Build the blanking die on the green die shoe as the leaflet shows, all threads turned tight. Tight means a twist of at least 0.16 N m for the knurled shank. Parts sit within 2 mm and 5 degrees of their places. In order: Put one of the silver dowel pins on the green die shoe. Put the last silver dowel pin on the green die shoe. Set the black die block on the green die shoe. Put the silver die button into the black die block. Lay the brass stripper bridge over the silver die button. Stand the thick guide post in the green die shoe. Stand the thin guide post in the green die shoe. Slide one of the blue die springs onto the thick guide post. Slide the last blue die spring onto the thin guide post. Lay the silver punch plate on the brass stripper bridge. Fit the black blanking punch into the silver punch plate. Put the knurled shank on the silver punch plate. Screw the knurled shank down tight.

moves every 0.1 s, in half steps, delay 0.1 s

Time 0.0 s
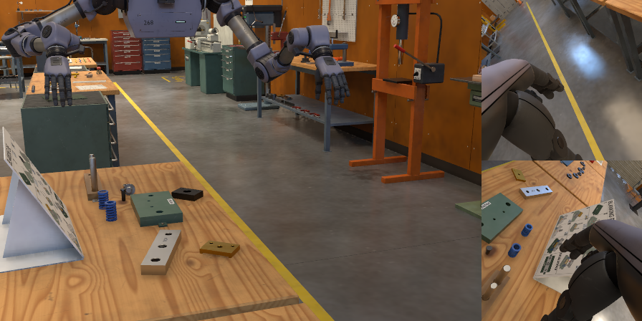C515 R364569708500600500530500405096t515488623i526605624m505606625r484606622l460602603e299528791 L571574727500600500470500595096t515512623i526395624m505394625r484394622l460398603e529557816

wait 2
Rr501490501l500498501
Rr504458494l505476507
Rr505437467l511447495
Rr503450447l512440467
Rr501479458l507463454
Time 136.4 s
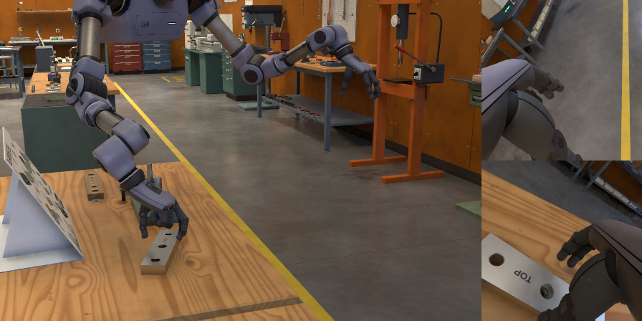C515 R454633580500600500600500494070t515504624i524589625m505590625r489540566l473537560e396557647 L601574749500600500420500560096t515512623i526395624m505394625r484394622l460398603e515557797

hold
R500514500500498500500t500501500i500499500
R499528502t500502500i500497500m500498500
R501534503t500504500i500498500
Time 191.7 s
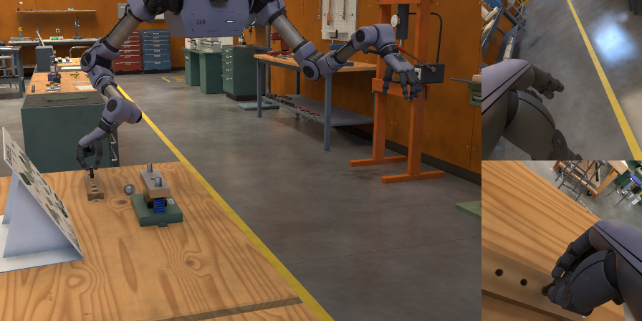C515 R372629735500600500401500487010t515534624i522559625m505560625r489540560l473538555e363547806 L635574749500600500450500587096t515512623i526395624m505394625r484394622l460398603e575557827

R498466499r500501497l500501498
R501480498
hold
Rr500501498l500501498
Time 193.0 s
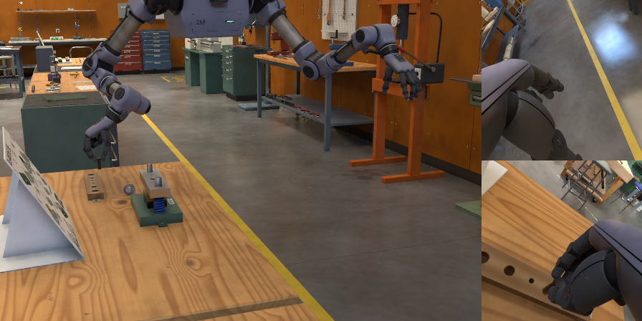C515 R386619720500600500402500480010t515534624i522559625m505559625r488542556l472539551e375560795 L635574749500600500450500587096t515512623i526395624m505394625r484394622l460398603e575557827

R573472418500488500500
R574472416500488500500
R571472417499490502500
R571472417499490502500
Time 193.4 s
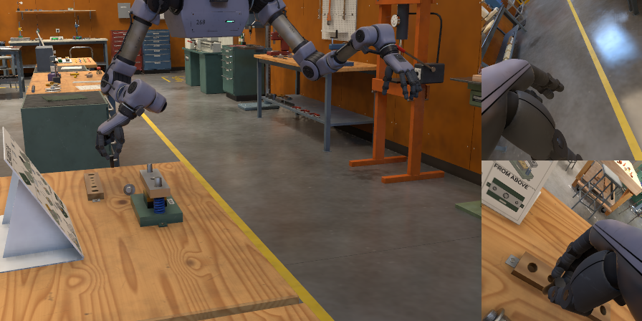C515 R401613703500600501404500472010t515534624i522559625m505559625r488542556l472539551e394570783 L635574749500600500450500587096t515512623i526395624m505394625r484394622l460398603e575557827

R574470416499490502500
R574470416500488500500
R574472416498488499500
R571474417497490501500
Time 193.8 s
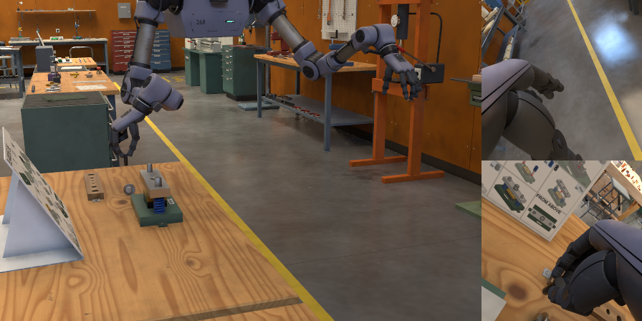C515 R416607685499600501406500465010t515534624i522559625m505559625r488542556l472539551e413573768 L635574749500600500450500587096t515512623i526395624m505394625r484394622l460398603e575557827

R572474415499490502500
R569478420500490500500
R564486424500490500500
R557500436498490499500
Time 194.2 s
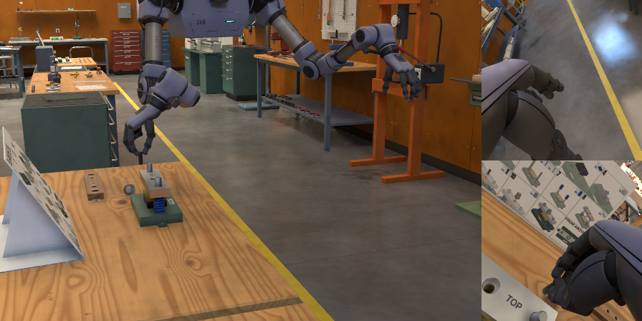C515 R430602668499600501409499458010t515534624i522559625m505559625r488542556l472539551e430569753 L635574749500600500450500587096t515512623i526395624m505394625r484394622l460398603e575557827

R544514450497492501500
R526528472
R510532487500498500500
R501522498
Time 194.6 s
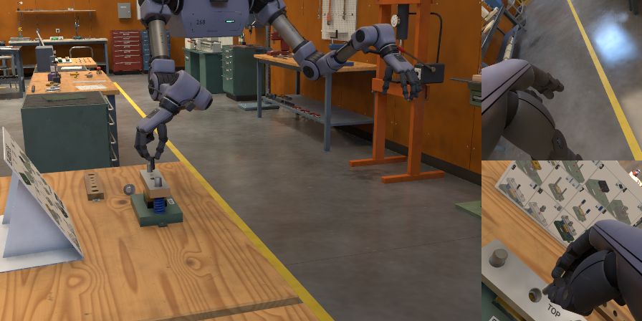C515 R438606659498600500411498454010t515534624i522559625m505559625r488542556l472539551e437566749 L635574749500600500450500587096t515512623i526395624m505394625r484394622l460398603e575557827

hold
hold
hold
R500506500
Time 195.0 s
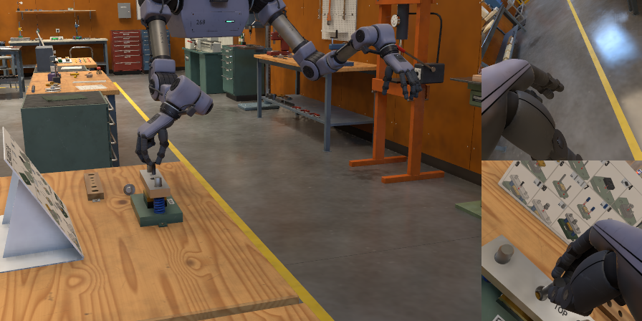C515 R438608659498600501411499454010t515534624i522559625m505559625r488542556l472539551e437566749 L635574749500600500450500587096t515512623i526395624m505394625r484394622l460398603e575557827

R500512500
R500520500
R500524500
R500524500498500499500t500510497r500501500l500501500
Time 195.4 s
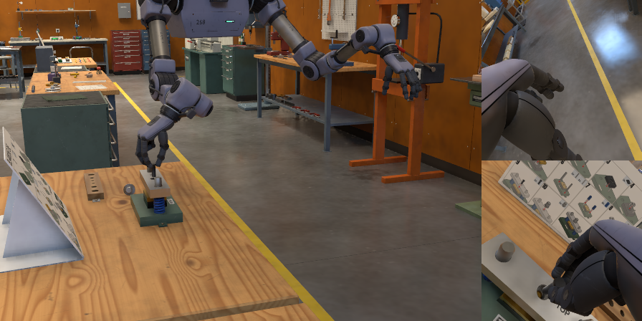C515 R438611659498600500411499454010t515534624i522559625m505559625r488542556l472539551e437566749 L635574749500600500450500587096t515512623i526395624m505394625r484394622l460398603e575557827

R500518500
R500514500
R500512500
R500514500
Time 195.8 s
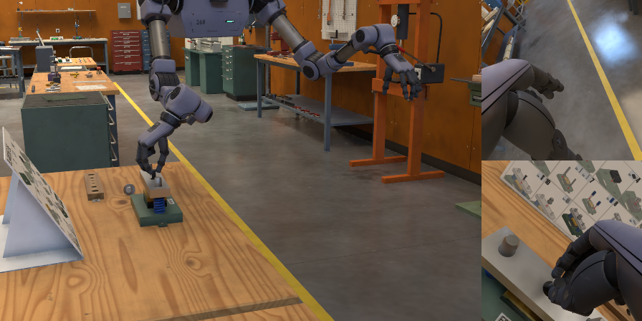C515 R438614659499600500411499454010t515534624i522559625m505559625r488543556l472540551e437566749 L635574749500600500450500587096t515512623i526395624m505394625r484394622l460398603e575557827

R500514500
R500512500
R500508500
hold
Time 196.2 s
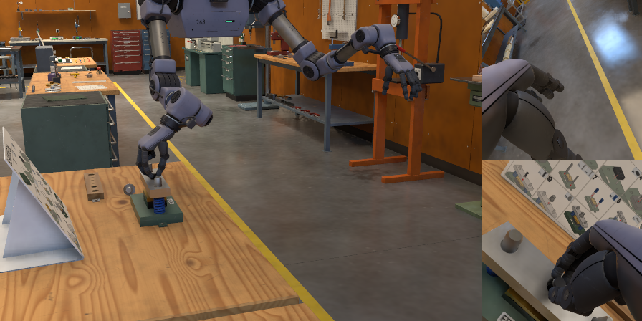C515 R438617659499600500411499454010t515534624i521559625m505559625r488543556l472540551e437566749 L635574749500600500450500587096t515512623i526395624m505394625r484394622l460398603e575557827

hold
R500500500
hold
Rt501507498i500496499m500495498
Rt500503499i500499499m500498499
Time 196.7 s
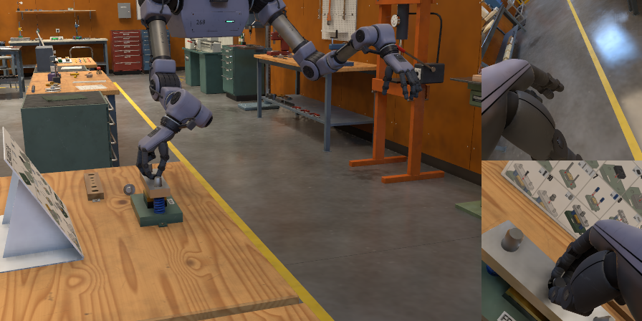C515 R438617659499600500411499454010t515534624i522559625m505559625r488543556l472540551e437566750 L635574749500600500450500587096t515512623i526395624m505394625r484394622l460398603e575557827

Rt500499500i500501500m500501500
hold
Rt500499500i500501500m500501500
Rt500499500i500501500m500501500
